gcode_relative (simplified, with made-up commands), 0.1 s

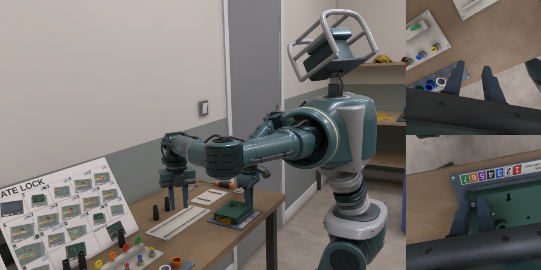R 334 42 41, 1 1 -100, -6 100 1, 14. L 400 387 148, 1 -1 -100, -64 -77 0, 30. Base. Camera -288 1181 595, 58 -79 -21, -81 -58 -5

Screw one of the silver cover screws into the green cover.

T1 G91 G1 X-0.7 Y0.2 Z0.0 A-0.2 B0.1 C11.8 S13.7
